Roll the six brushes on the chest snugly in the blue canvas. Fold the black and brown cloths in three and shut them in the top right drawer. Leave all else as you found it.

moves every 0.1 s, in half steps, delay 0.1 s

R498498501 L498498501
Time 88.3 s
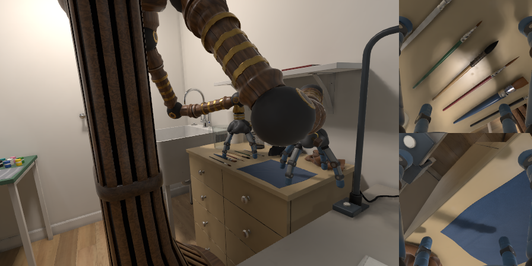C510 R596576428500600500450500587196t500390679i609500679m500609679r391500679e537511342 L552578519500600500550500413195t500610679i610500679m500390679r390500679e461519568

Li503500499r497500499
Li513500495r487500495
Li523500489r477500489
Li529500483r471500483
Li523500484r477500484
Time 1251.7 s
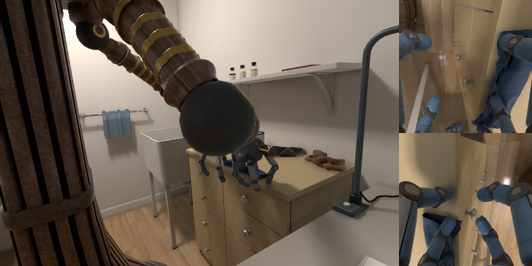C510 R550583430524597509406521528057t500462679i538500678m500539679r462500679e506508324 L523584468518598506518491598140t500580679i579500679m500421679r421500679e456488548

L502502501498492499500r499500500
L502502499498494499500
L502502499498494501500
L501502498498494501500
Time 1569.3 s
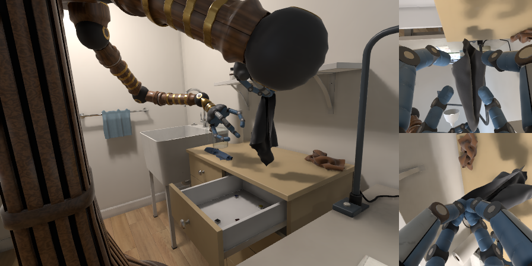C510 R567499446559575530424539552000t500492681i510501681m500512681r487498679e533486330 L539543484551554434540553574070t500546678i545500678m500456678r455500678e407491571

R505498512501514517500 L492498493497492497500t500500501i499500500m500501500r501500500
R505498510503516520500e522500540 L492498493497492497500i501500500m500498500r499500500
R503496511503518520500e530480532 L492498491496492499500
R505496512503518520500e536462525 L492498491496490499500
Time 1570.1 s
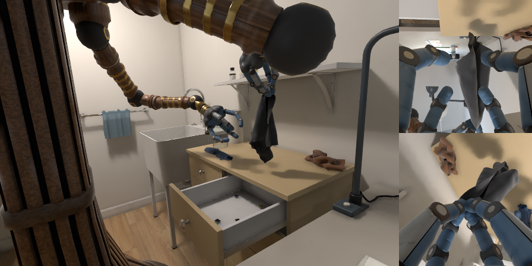C510 R569499450541589520431515571000t500492681i510501681m500512681r487498679e545476341 L537543481560550438532557576072t500546679i546500678m500455678r454500678e399497568

R501496502505522518500e520462502 L490498491496492499500
R498498499506524514500e517464499 L490498491496492499500
R498498499507526510500e516466496 L492498491497492497500e485516487
R498498499508528507500e514466496 L494498492497492497500
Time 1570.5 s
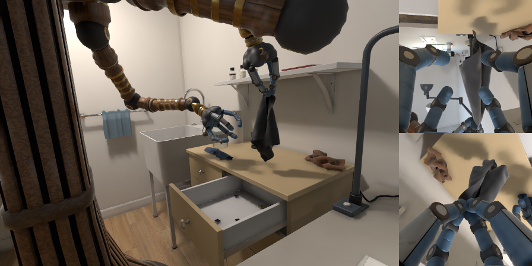C510 R569499451533593517446503584000t500492681i510501681m500512681r487498679e548468341 L535543480565546440528558576072t500546679i546500678m500454678r454500678e395501565

R498498499508528507500e512466495 L492498493496492499500
R498498499507528506500e513464498 L492498493496492499500
R498496499507528506500e513462498 L492498491496492499500
R498498499508528507500e509472498 L492500491496492499500
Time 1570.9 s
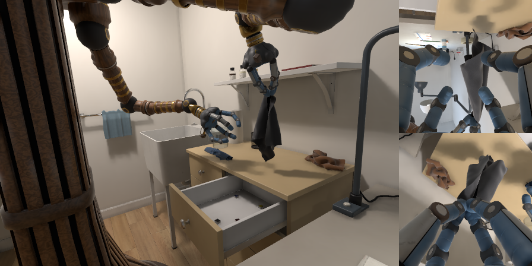C510 R569499451532593516463497593000t500492681i510501681m500512681r487498680e551460340 L535543478569544443524560576072t500546679i546500678m500454678r454500678e390506560

R498498499508528507500 L492498491497492497500
R496498501508528507500e502504507 L492498491497490497500
R498498501508528507500e505488504 L492498491496490499500
R498498499507528504500e508478502 L492498491496492499500
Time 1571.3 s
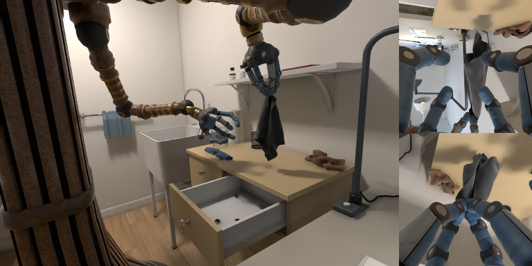C510 R569499451530594515485489598000t500492681i510501681m500512681r487498680e552458340 L533543477573542447520562576072t500546679i546500678m500454678r454500678e384513552

R498498499507528504500 L492498491496492499500
R498498501508528507500 L493498494496492499500
R498498499508528507500e500508508 L493498494498494499500
R498498499507528506500e506484502 L493500494499494498500
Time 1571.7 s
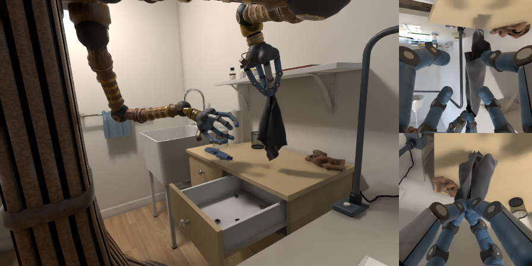C510 R569499451529595514507483598000t500492681i510501681m500512681r487498680e552458341 L532542475577540450516564575072t500546679i546500678m500454678r454500678e380517546

R498498499507528506500e508476502 L495498494499494498500
R496498499507528504500 L495496494498494499500
R496498499509528505500 L495498496498496499500
R498498501508528507500e500508506 L495500496498496499500
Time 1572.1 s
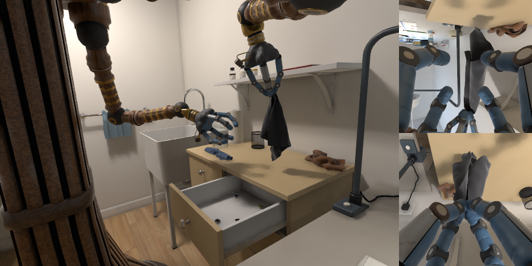C510 R569499451528595513531478592000t500492681i510501681m500512681r487498680e553457341 L532542474579538453513565575072t500546679i546500678m500454678r454500678e377520542

R500498500507528506500e506484502 L495500496
R498498499507530506500e507476498 L497498497498498499500
R498498499508530507500r520502488
R498498499508528507500
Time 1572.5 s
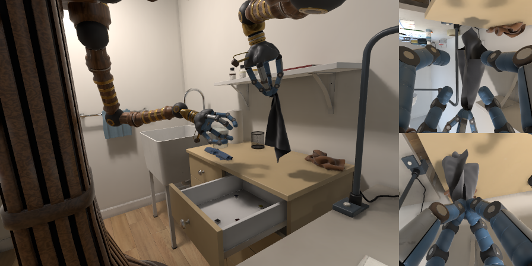C510 R569499451526596512552475582000t500492681i510501681m500512681r487498680e553455341 L532542474580537454512566574072t500546679i546500678m500454678r454500678e376521539

R496498499507526504500
R496498501507526504500e501504504
R498498501507526504500e505482497
R498498499507524506500e506472500
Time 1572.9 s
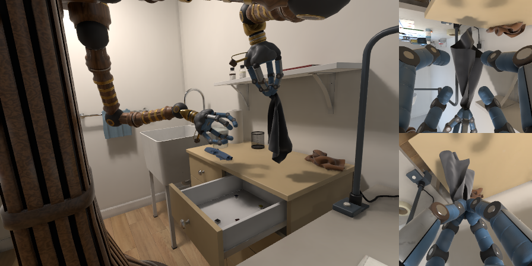C510 R569499451525596512569473568000t500492681i510501681m500512681r487498680e553455341 L532542474580537454512566574072t500546679i546500678m500454678r454500678e376521540

R498498499505522506500
R498498499505520504500
R496498501505518504500
R498498499505516504500
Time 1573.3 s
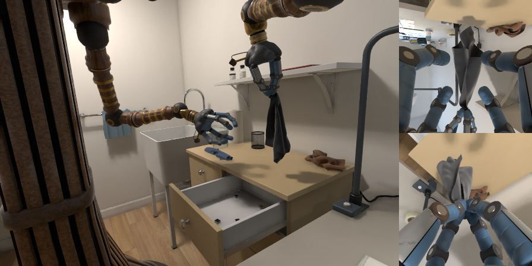C510 R569499451523596512579474555000t500492681i510501681m500512681r487498680e553455341 L532542474580537454512566574072t500546679i546500678m500454678r454500678e376521540

R498498499505516504500
R498498499504514501500
R498498499502512501500e501500502
R498498501501510502500
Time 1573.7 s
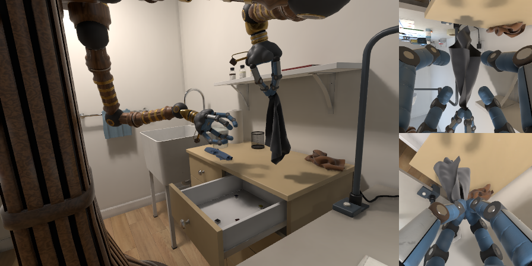C510 R569499451523597513585474545000t500492681i510501681m500512681r487498680e553457341 L532542474580537454512566574072t500546679i546500678m500454678r454500678e376521540

R498498501503510503500
hold
R496498499500502500500
hold
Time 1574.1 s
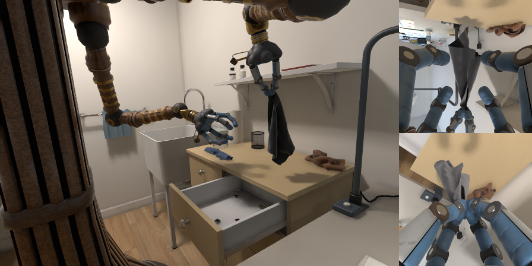C510 R569499451522597513588475541000t500492681i510501681m500512681r487498680e553457341 L532542474580537454512566574072t500546679i546500678m500454678r454500678e376521540

hold
hold
hold
hold
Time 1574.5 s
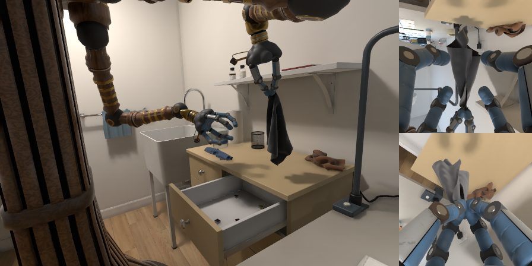C510 R569499451522597513588475541000t500492681i510501681m500512681r487498680e553457342 L532542474580537454512566574072t500546679i546500678m500454678r454500678e376521540

R498498501 L496500501
hold
R496498501 L498498501
L498498501
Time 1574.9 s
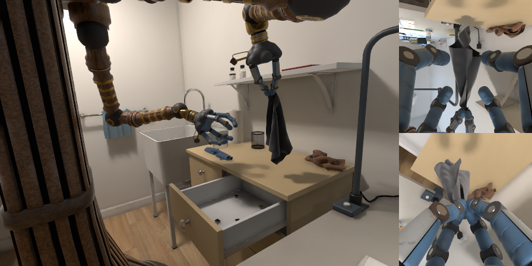C510 R569499451522597513588475541000t500492681i510501681m500512681r487498680e553457342 L531542474580537454512566574072t500546679i546500678m500454678r454500678e376521540

hold
hold
hold
hold
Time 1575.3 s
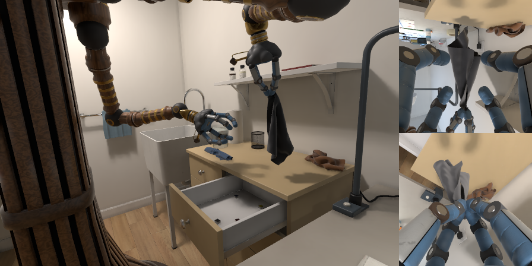C510 R569499451522597513588475541000t500492681i510501681m500512681r487498680e553457342 L531542474580537454512566574072t500546679i546500678m500454678r454500678e376521540

hold
hold
hold
hold
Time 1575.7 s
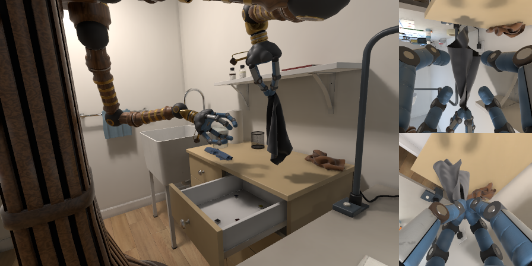C510 R569499451522597513588475541000t500492681i510501681m500512681r487498680e553457342 L531542474580537454512566574072t500546679i546500678m500454678r454500678e376521540

hold
hold
L504498499500502500500t500495499i497500500m500503500r503500500
L513498500500504500500t500490499i491500500m500509500r508500500
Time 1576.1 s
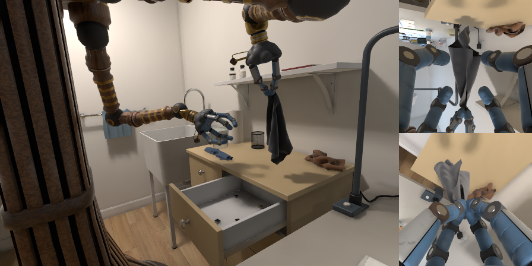C510 R569499451522597513588475541000t500492681i510501681m500512681r487498680e553457342 L532542474580537453513566574071t500545679i545500678m500455678r454500678e377520540

L520500502500508500500t500488500i489500501m500511501r511500501
L527500502500510500500t500489500i489500500m500511500r511500500
L533500501501512498500t500490500i488500500m500512500r512500500
L538500499501512498500t500498499i496500498m500504498r504500498
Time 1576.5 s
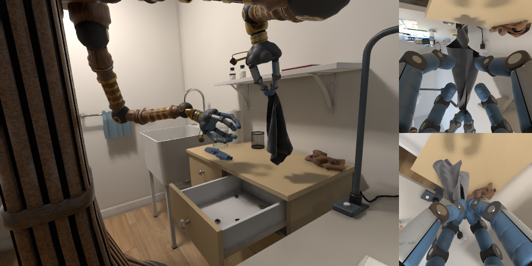C510 R569499451522597513588475541000t500492681i510501681m500512681r487498680e553457342 L539543474576537447519566573040t500529679i531500679m500469679r469500679e387516548

L540498497500514500500t500495498i492500497m500508497r508500497e574464545
L541500495500516500500t500498500i497500500m500503500r503500500e580456546
L542500493501514498500t500499500i498500500m500502500r501500500e585448546
L542500492501514498500t500498499i495500498m500505498r504500498e584450535
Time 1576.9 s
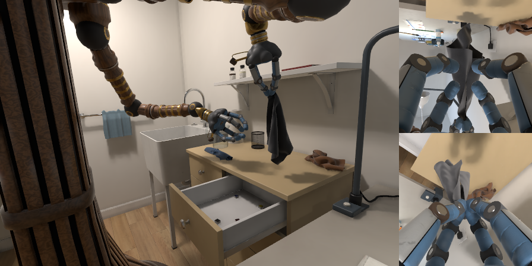C510 R569499451522597513588475541000t500492681i510501681m500512681r487498680e553457342 L549543472569538438527565571035t500528678i527500678m500473678r472500678e403507558

L539500488500516500500t500499501i499500501m500500501r501500501e576464518
L537500488500516500500t500499500i498500500m500502500r502500500e566480503
L534502485500514500500t500497499i496500499m500505499r505500499e556496487
L530502482500514500500t500501501i501500501m500499501r499500501e549506477
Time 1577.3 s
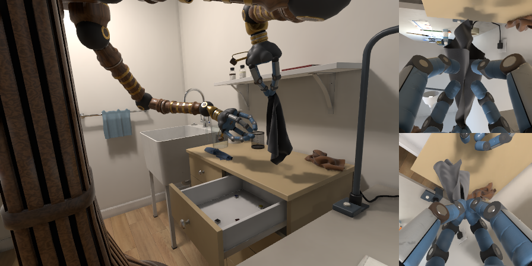C510 R569499451522597513588475541000t500492681i510501681m500512681r487498680e553457342 L557544469561538430535566567028t500525677i523500677m500477677r476500677e418501560

L527502479500514500500t500498499i498500499m500502499r502500499e544510471
L525504478501512498500t500502502i503500502m500496502r497500502e544508471
L524508476501510498500t500501501e541506473
L524510474500506500500e541506473
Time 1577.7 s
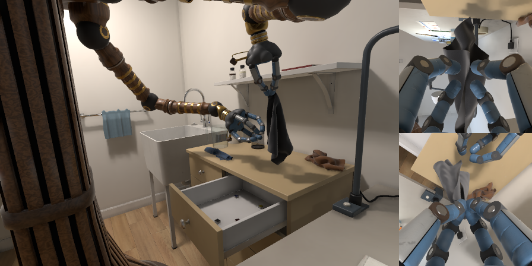C510 R569499451522597513588475541000t500492681i510501681m500512681r487498680e553457342 L563545465555538425541565563032t500527679i525500678m500475678r474500678e427503554

L522512473500506500500e538508471
L520514475i501500500e536508471
L515512477500504500500e530506475
L512510481500504500500e527504479
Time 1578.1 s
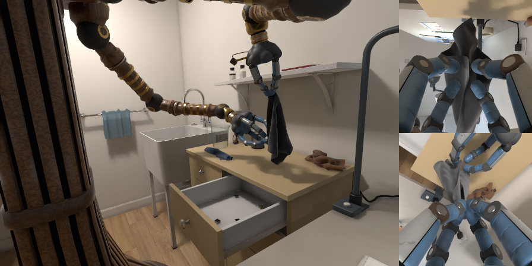C510 R569499451522597513588475541000t500492681i510501681m500512681r487498680e553457342 L568548459552538423544566561034t500527679i526500679m500474679r473500679e434504549

L509508484e522502481
L505504489500502500500e517502486
L502502494e511502491
Le506500495
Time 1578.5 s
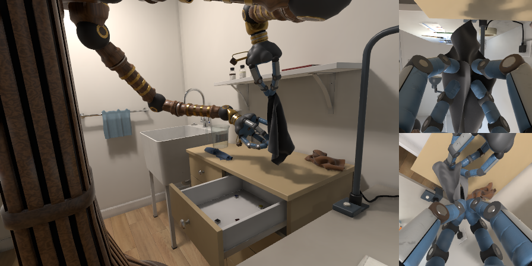C510 R569499451522597513588475541000t500492681i510501681m500512681r487498680e553457342 L570550456550538422545566561034t500527679i527500679m500474679r473500679e437505547

hold
hold
hold
hold
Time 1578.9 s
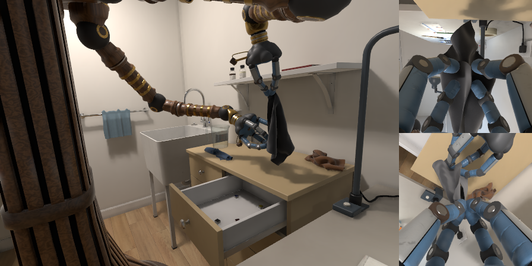C510 R569499451522597513588475541000t500492681i510501681m500512681r487498680e553457342 L570550456550538422545566561034t500527679i527500679m500474679r473500679e437504547

hold
hold
hold
hold
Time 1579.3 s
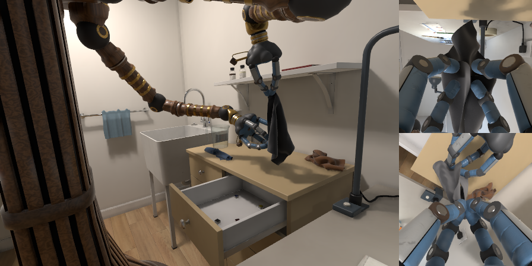C510 R569499451522597513588475541000t500492681i510501681m500512681r487498680e553457342 L570550456550538422545566561034t500527679i527500679m500474679r473500679e437504547

hold
hold
hold
hold
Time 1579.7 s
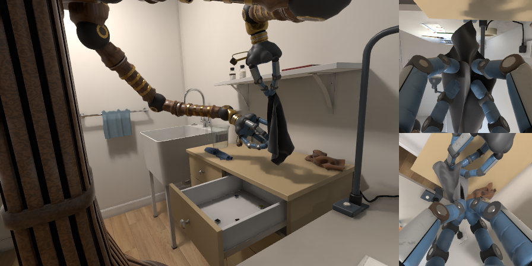C510 R569499451522597513588475541000t500492681i510501681m500512681r487498680e553457342 L570550456550538422545566561034t500527679i527500679m500474679r473500679e437504547

hold
hold
hold
hold
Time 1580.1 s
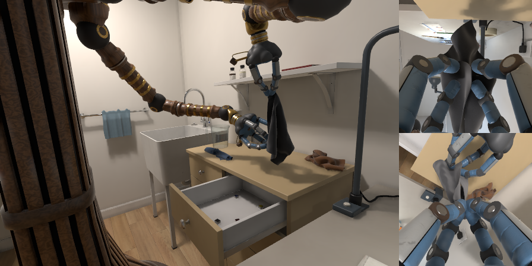C510 R569499451522597513588475541000t500492681i510501681m500512681r487498680e553457342 L570550456550538422545566561034t500527679i527500679m500474679r473500679e437504547

hold
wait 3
Lt500495500i495500500m500505500r505500500
hold
Lt500494500i495500500m500505500r505500500
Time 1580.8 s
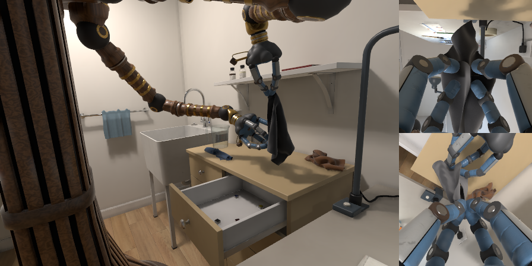C510 R569499451522597513588475541000t500492681i510501681m500512681r487498680e553457342 L570550456550538422545566561029t500524679i525500679m500475679r475500679e437504547

Lt500494500i495500500m500506500r505500500
Lt500495500i495500500m500505500r505500500
Lt500494500i495500500m500506500r505500500
Lt500494500i494500500m500506500r506500500
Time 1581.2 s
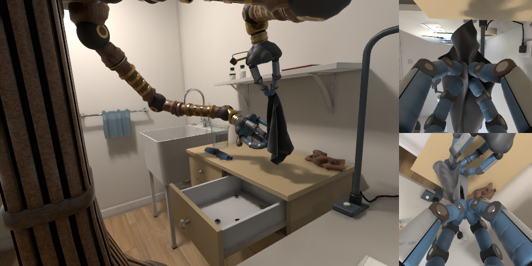C510 R569499451522597513588475541000t500492681i510501681m500512681r487498680e553457342 L570550456550538422545566561015t500517679i518500679m500482679r482500679e437504547

Lt500494500i494500500m500506500r506500500
Lt500494499i494500499m500506499r506500499
Lt500494499i494500499m500507499r506500499
Lt500494499i493500499m500507499r507499499
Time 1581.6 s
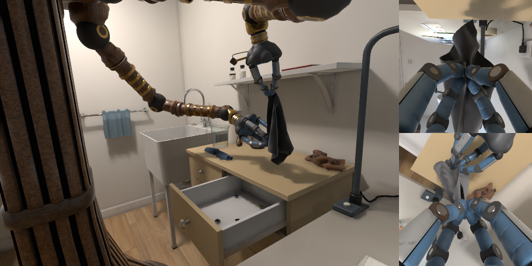C510 R569499451522597513588475541000t500492681i510501681m500512681r487498680e553457342 L570550456550538422545566561005t500511680i514499680m501486680r486501680e437504547

Lt500493499m499508500
Lt500491499i497501498m499503497r510499499
Lt500491499m499503497r511499499
Lt500491496i489502495m499514496r511499494
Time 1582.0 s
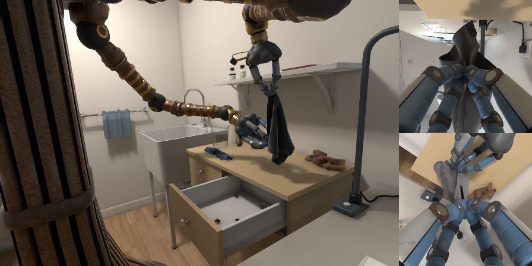C510 R569499451522597513588475541000t500492681i510501681m500512681r487498680e553457342 L570550456550538422545566561002t500508682i514498681m502486682r487501683e437504547

Lt500488492i481502491m498522493r517500488
Lt500484488i474502486m498529487r525500482
Lt500482488i474502485m498529484r526499483
Lt500482489m498528485
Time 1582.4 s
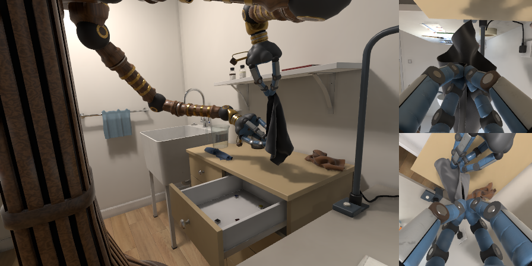C510 R569499451522597513588475541000t500492681i510501681m500512681r487498680e553457342 L570550456550538422545566561000t500509681i512499681m502490684r488502682e437504547

hold
hold
hold
hold
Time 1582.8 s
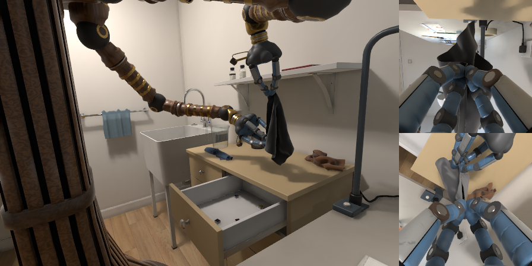C510 R569499451522597513588475541000t500492681i510501681m500512681r487498680e553457342 L570550456550538422545566561000t500510682i512500681m502491683r488502682e437504547

hold
R498498501500502500500
L495496503
R496498499502504501500
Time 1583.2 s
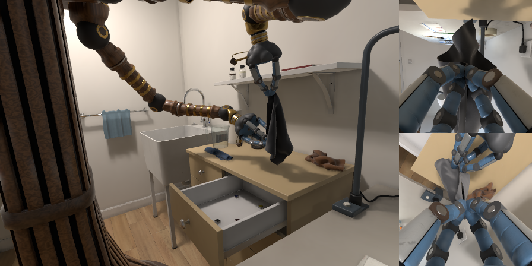C510 R569499451522597513588475540000t500492681i510501681m500512681r487498680e553457342 L569550456550538422545566561000t500510682i512500681m502491683r488502682e437504547

R496498499502508501500e501494496 L494496505502500499500
R496500499502512501500e504482493 L492494506506500502500
R496500499504516501500e506474495 L491494510506500502500
R496500499506518502500 L490496512506500502500
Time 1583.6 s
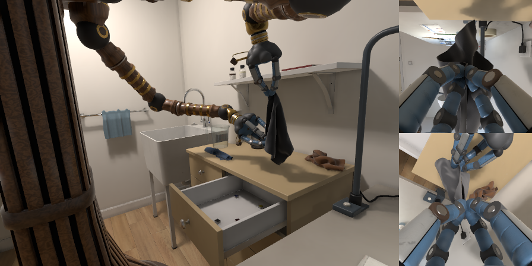C510 R569499451522597513591475533000t500492681i510501681m500512681r487498680e553454340 L569549457550540423544564562000t500510682i512500681m502491683r488502682e437502549

R497502497506520502500 L486496511508500502500
R495502494505524504500e497512503 L486492513510500503500
R495502494505526504500 L485494514510502503500
R495504496507528504500 L485494514511502505500
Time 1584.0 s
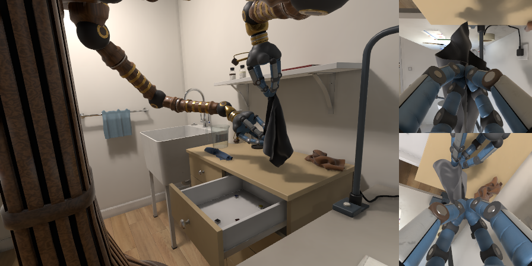C510 R569500450522597513596476516000t500492681i510501681m500512681r487498680e552456339 L566549460549545426543561566000t500509682i512500681m502491683r488502682e437497554

R495504496507530504500 L483492516511500505500
R495504494508532502500e496514501 L483490516513500504500e512456531
R495504494508534502500e500496494 L482492518513500504500e516452530
R496504493507534504500e503484490 L480492517515502506500e515454525
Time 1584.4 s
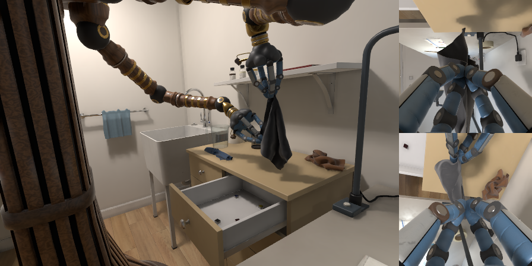C510 R569501448523597513597479488000t500492681i510501681m500512681r487498680e551459338 L563548464548555431541556572000t500509682i512500681m502491683r488502682e439488561

R496504493509536505500e498496493 L478490517515502506500e514456523
R496506493509536505500 L480490519515500505500e514452523
R494506492507534504500 L480488519517500505500e515452521
R494506492507534504500 L480486517517500507500e515454519
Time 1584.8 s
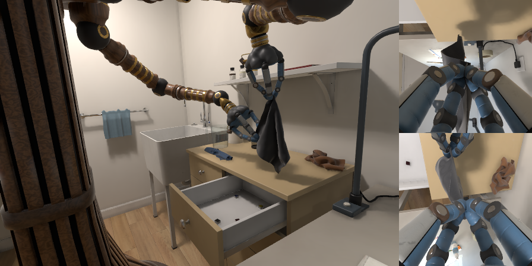C510 R568503447522597513592484465000t500492681i510501681m500511681r487498680e549461337 L559547468545563437539550578000t500509681i512500681m502491683r488502682e441477567

R496506493509536505500e497504497 L480484517517500507500
R496506491507534504500e501484488 L478482517517500505500
R496506491507532504500e498492491 L479480515517500505500
R495506490507532504500e493514496 L479482515519500508500
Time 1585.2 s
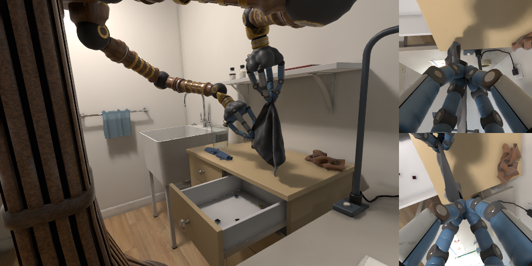C510 R568505445522597513580489441000t500492681i510501681m500511681r487498680e549461334 L555544472543572446536541584000t500509681i512500681m502491683r488502682e444468571

R495508490507530504500e490524497 L480480513519500508500
R496508491507528504500e490522499 L480478511519498508500
R494506492505524504500 L482476511519498506500
R494506492504522501500 L482474511519500506500
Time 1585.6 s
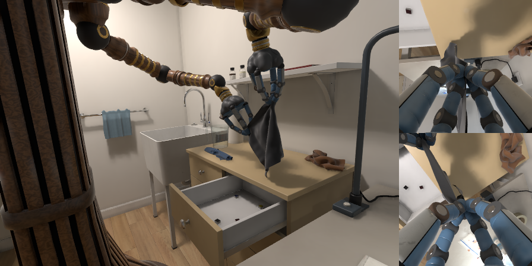C510 R568507442522597513563496423000t500492681i510501681m500511681r487498680e546465333 L551539476539582459533529590000t500509681i512500681m502491684r488502682e447458573

R496506493504520501500 L481474509519500508500
R496506491504518501500 L483474508519498508500
R496506491504514501500 L486474506517498505500
R494508492502510501500 L486472504517498505500
